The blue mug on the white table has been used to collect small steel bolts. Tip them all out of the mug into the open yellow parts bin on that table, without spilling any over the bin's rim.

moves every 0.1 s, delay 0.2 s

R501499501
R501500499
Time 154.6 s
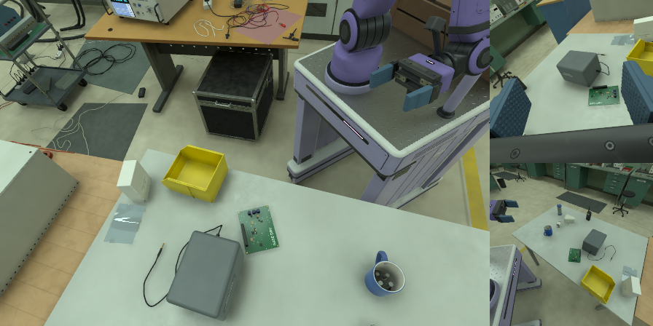C556 R569609361408507461462519591094e592517432

R502503493501498499500
R503508482502495498500
R505514470502491496500
R507520460504488495500
R509526451506485494500
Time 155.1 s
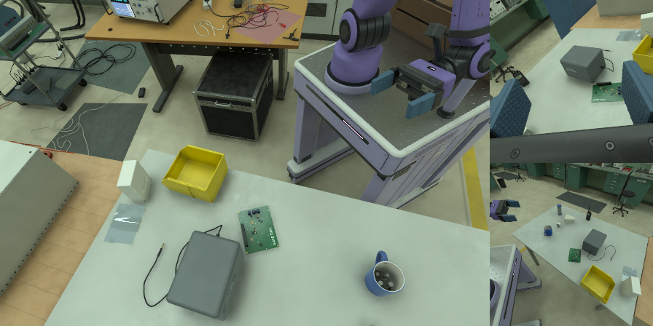C556 R570611356411510456458518589094e592517429

R511532445507483493500
R512539441509481492500e503515462
R513544441511479492500e503518460
R513548443513478493500e499521458
R512550449514478494500e496522459
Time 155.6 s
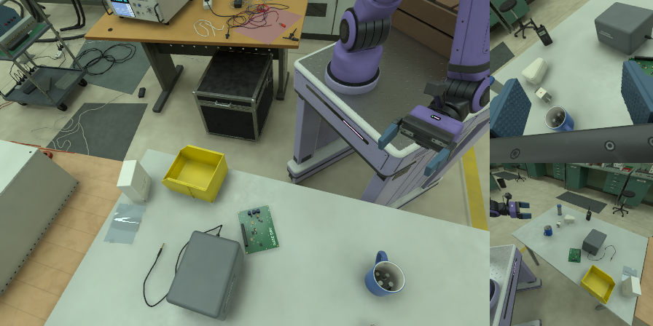C556 R575632324433530433433514573094e594525407

R511552456515479494500e495524460
R508552464516480495500e493524463
R505549472516482496500e492524467
R503544480514484497500e492522472
R501537487512487498500e493519477
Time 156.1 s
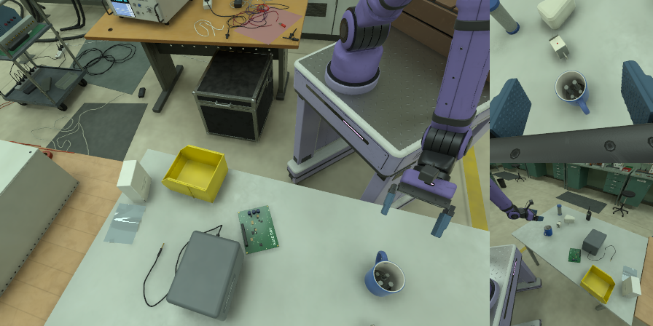C556 R580660301463556426412504547094e591538386

R500529492510490499500e494515482
R499519496507493499500e495510489
R500510499e497506494
R501502501501499500500
R501500501
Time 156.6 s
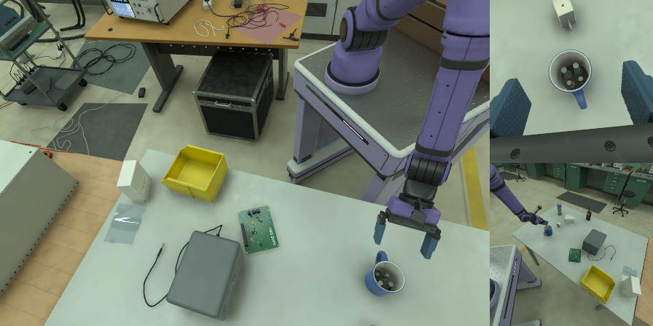C556 R579674297476568431406500533094e588546377

hold
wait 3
R501498502
R501497503
R501498502
hold
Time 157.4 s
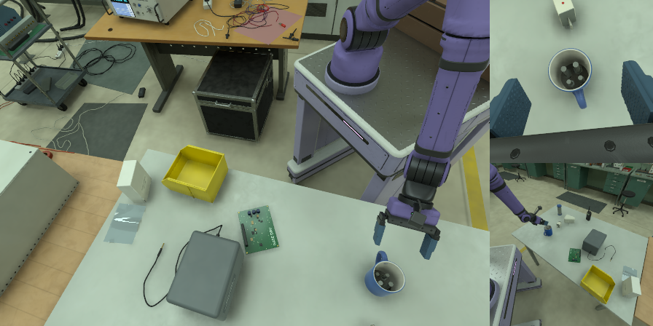C556 R580674297476568431406500533094e588545378

hold
R501503501
R502510500
R503520498
R503528496
R502534494
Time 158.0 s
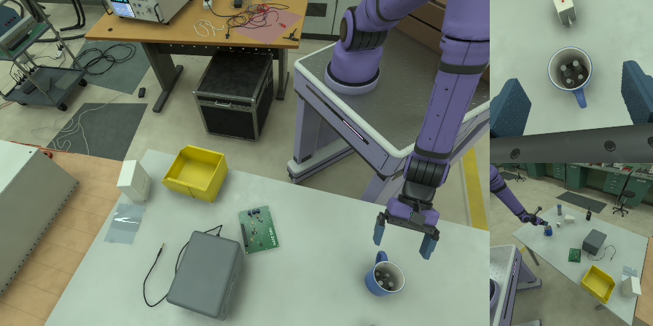C556 R580676297476568431406500533094e588547376

R502535492
R502533492
R501530491e501528480
R499527490
R499524490
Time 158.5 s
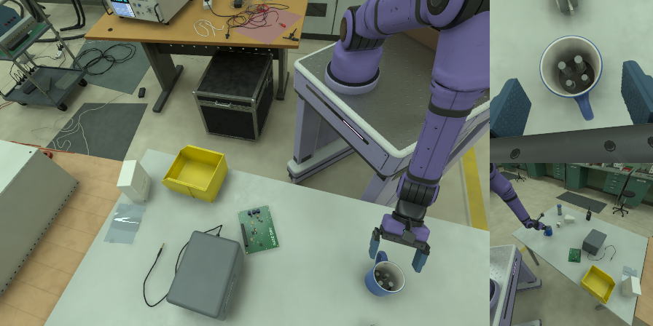C556 R581695292476568431406500533094e587564362

R498519491
R498515492
R498509495
R499504497
hold
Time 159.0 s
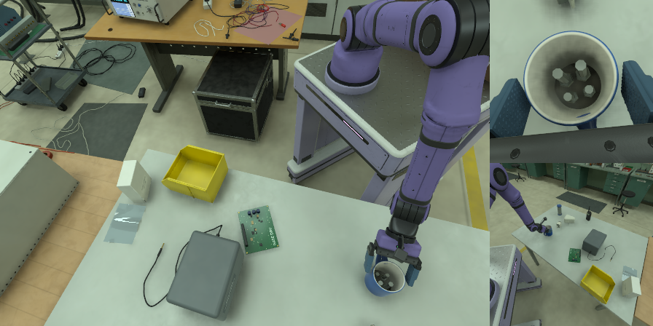C556 R580706287476568431406500533094e586573356

hold
R500499501
hold
R501499501500500500460
R501499501500500500460
R501499501500500500460
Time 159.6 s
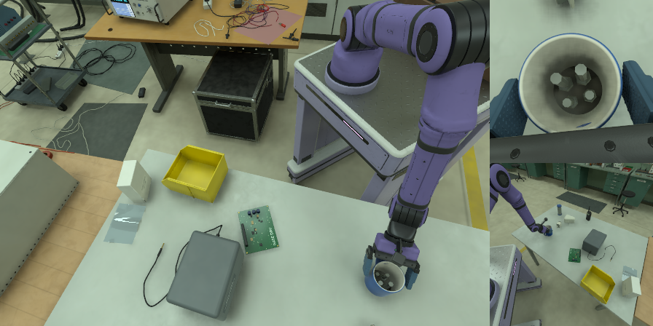C556 R579708286476568431406500533092e585575355

R501499501500500500490
R501499501500500500490
R501499501500500500490
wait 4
R500495501
R500490501
R499480501
R499472503
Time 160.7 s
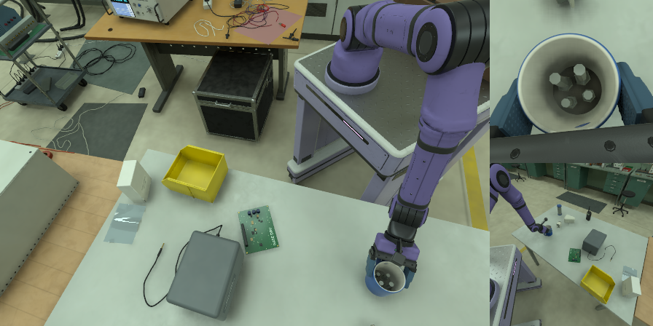C556 R579708286476569431406500533079e585574355

R495462506
R490455508e500465524
R481455514500501501500e498464527
R474459520501503502500e494466527
R465466525502505502500e491470525
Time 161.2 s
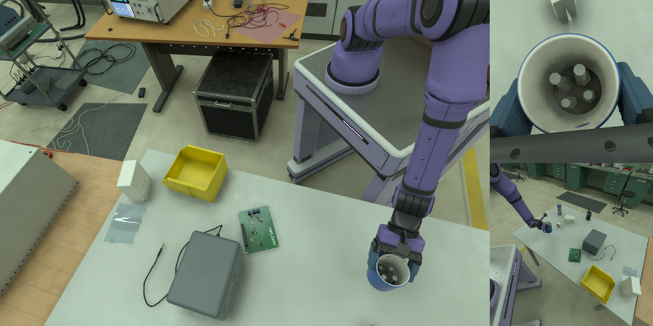C556 R577692288476569431406500533080e585561364

R461474528502507502500
R457480530503508503500
R456485531504508503500
R455489532503508503500
R454492533503508504500
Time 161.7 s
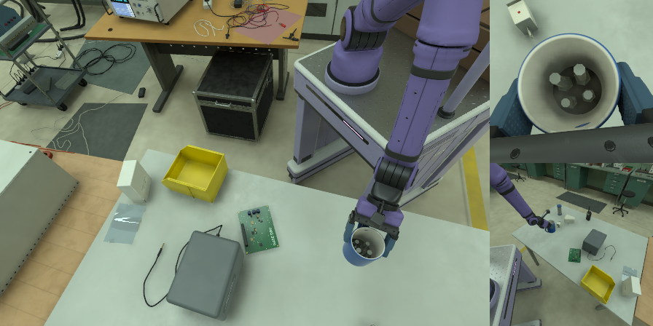C556 R558676301467570437409495542080e581546377

R455493532503508504500e492493509
R455494532504508503500
R455495533504508503500
R456496533503508503500
R456497532503508503500
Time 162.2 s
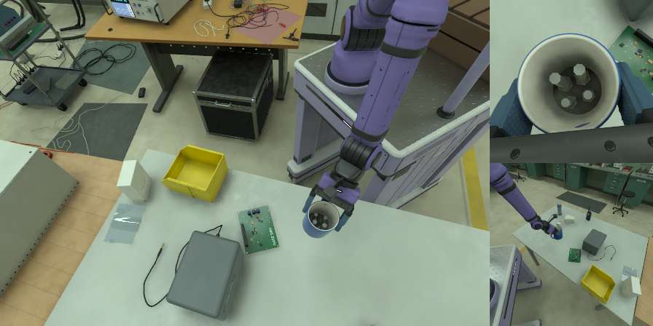C556 R531673320454572449418486555080e572540384

R455497532503508503500e486500503
R455497533503507503500e486500503
R456497533503507503500e483501503
R455498533503507503500
R457498532504507503500
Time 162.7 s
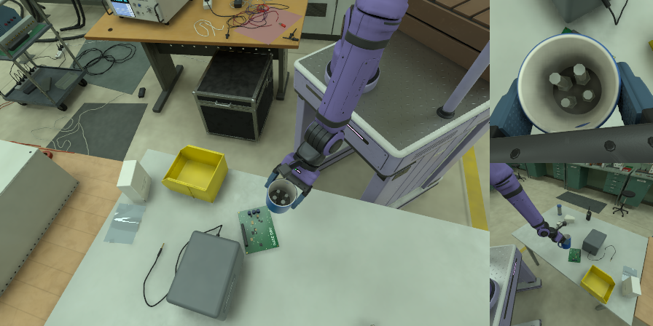C556 R507672337444572460427479565080e563540387

R456498533504507503500e476503505
R457498532503507503500e472502508
R456498532503507503500
R456498532503506503500
R457498532503506503500e471505510
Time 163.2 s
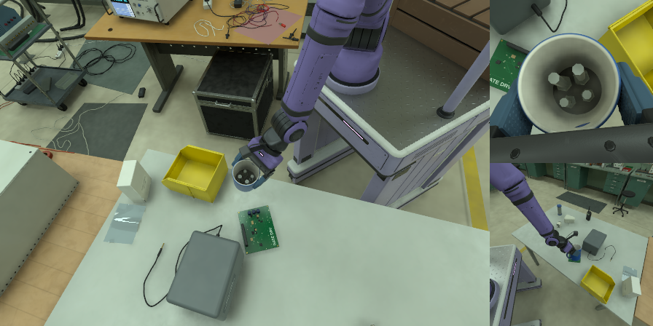C556 R485672353436572472436472571080e553541390

R457498532503507503500
R457498532502506503500
R456498532502506503500e472507510
R457498533503506502500e472507512
R457497532503506502500
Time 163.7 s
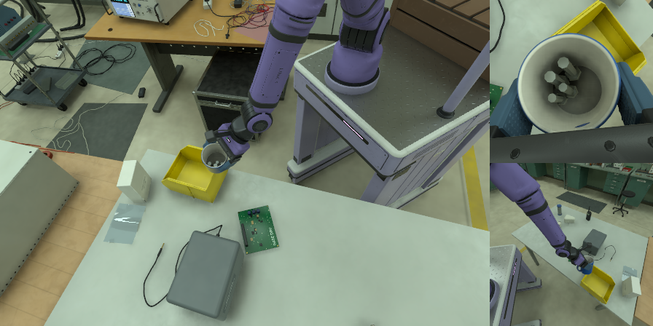C556 R461672370430570483446465577080e538543395

R460497530502505503500
R465498526502505502500
R475498519502504502500e485506506
R486497512e488503508
R495497506e493501506
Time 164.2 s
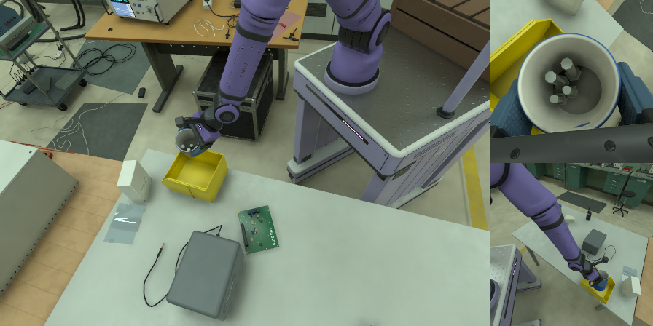C556 R436673387427568494456459580080e524548401

Re498500502
hold
hold
hold
hold
hold
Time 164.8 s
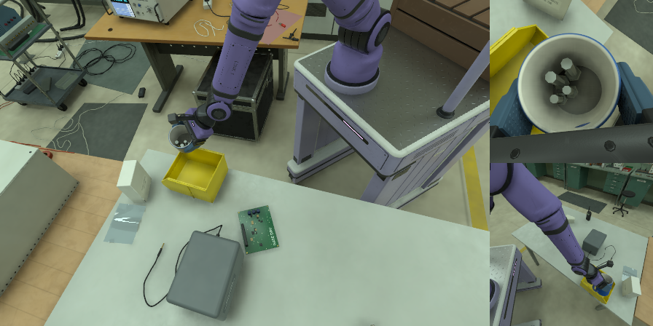C556 R434673389426567495457459580080e522548403

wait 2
R501498501502500501500
R501497502505500502500
R500498504509500503500
R499498507513501504500
R499499508516501505500
R500500508517500506500
R499501508518500506500
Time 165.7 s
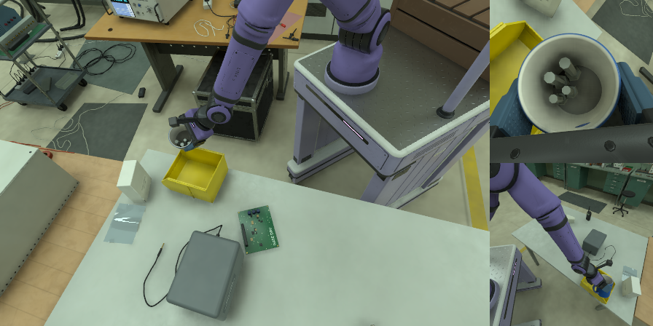C556 R433673391423564506460445573080e529553389

R499502507518500506500
R500503505518500506500
R500503504518500506500
R501503503518500506500
R501503503518500507500
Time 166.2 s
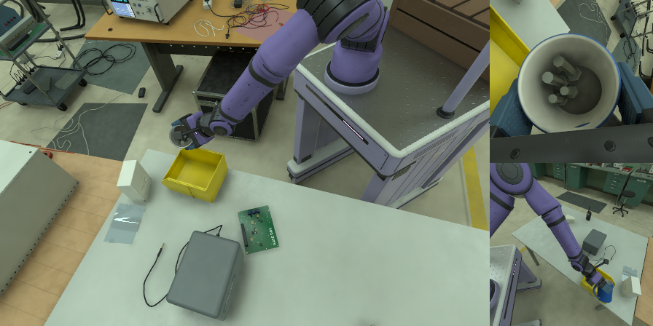C556 R432675395418551525466420550080e540571367

R501504502518500507500e529559462
R501504501518501506500e527560467
R502504499518500506500e525557474
R502502500517500506500e518547482
R502501499517500506500
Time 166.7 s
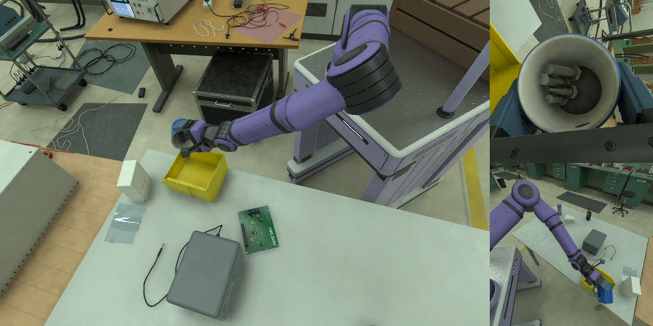C556 R432677396413531539475405521080e554600349

R502500498515500505500
R502498497513500504500
R502496497512500504500
R502495497511500504500
R502494497510500504500
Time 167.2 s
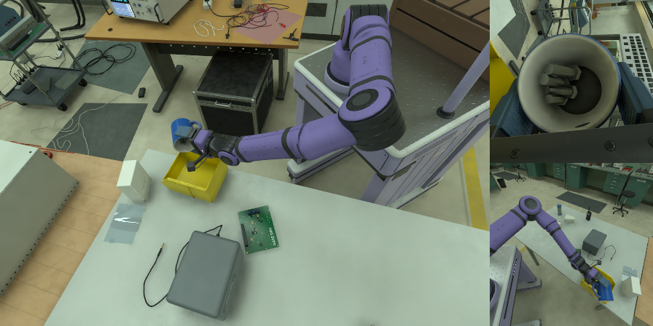C556 R432678395411514544483402497080e558611346

R502493497510500503500
R502493497509500503500
R502493498509500503500
R502493498509500503500
R502493497509500504500
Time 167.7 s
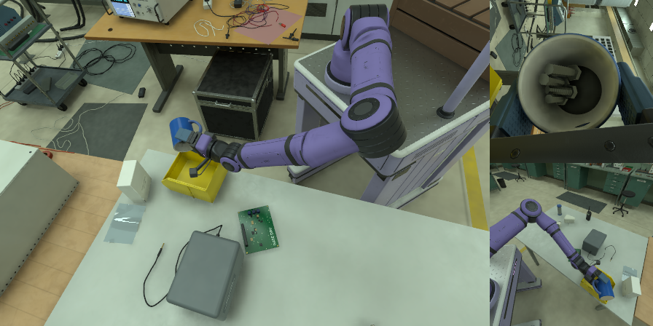C556 R433676392411500545489403477080e560617344

R502492497509500504500
R501492497509500503500
R501492497509500503500
R502493497509500503500
R502494497509500503500
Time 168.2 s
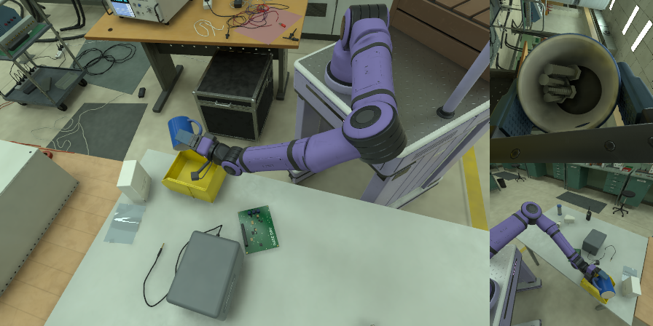C556 R433673390411487544494408461080e561622344

R502494497509500503500
R502494498509500503500
R501496498508500503500
R501497498507500503500
R501498499505500502500e503511499
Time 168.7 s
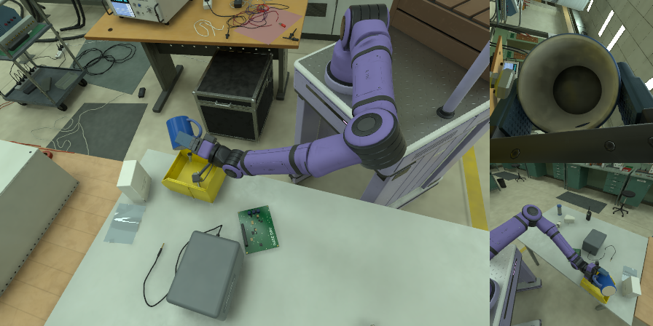C556 R434670389412476541498416446080e563627343

R502497499504500501500
hold
hold
hold
hold
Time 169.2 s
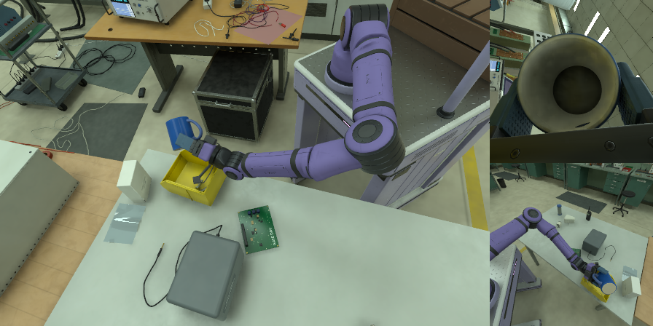C556 R434670388413471539500420441080e564630343

hold
R500499502
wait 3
Re502505500
Re507513499
Re510519499
Re511521499
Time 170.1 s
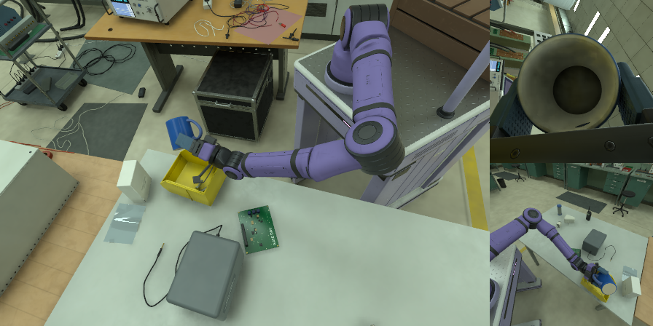C556 R434670388413471539500420441080e565633343

R502498500499500499500e509512499
R504498498497499498500
R509497495494499496500
R514498492491498493500
R519498488488497490500
